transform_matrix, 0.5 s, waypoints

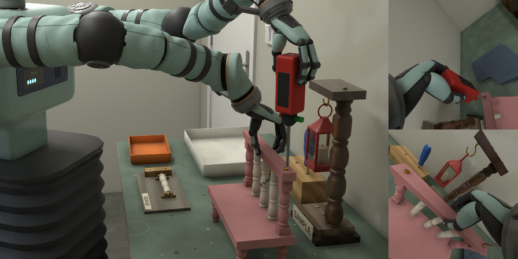R 577 85 1044, 0 0 -100, 87 50 0, 23, tips 13 21 104, 18 56 106, 3 57 105. L 639 -26 1229, 1 1 -100, -89 45 0, 36, tips 13 -12 104, 18 -61 105, 4 -61 104. Base. Camera 786 -956 1415, -32 90 -30, 94 34 0
right matrix: -0.501 0.865 0.000 0.577 0.865 0.501 0.000 0.085 -0.001 0.000 -1.000 1.044; gripper: 0.023; thumb: 0.013 0.021 0.104; index: 0.018 0.056 0.106; middle: 0.003 0.057 0.105
left matrix: -0.454 -0.891 0.006 0.639 -0.891 0.454 0.012 -0.026 -0.013 0.000 -1.000 1.229; gripper: 0.036; thumb: 0.013 -0.012 0.104; index: 0.018 -0.061 0.105; middle: 0.004 -0.061 0.104
base: 0.000 0.000 0.000

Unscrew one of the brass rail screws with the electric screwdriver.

right matrix: -0.502 0.865 -0.006 0.577 0.865 0.502 0.007 0.084 0.009 -0.002 -1.000 1.044; gripper: 0.008; thumb: 0.014 0.037 0.100; index: 0.017 0.044 0.102; middle: 0.004 0.051 0.103
left matrix: -0.454 -0.891 -0.004 0.639 -0.891 0.454 0.011 -0.025 -0.008 0.009 -1.000 1.221; gripper: 0.022; thumb: 0.013 -0.038 0.098; index: 0.017 -0.047 0.102; middle: 0.004 -0.049 0.100
base: 0.000 0.001 0.000
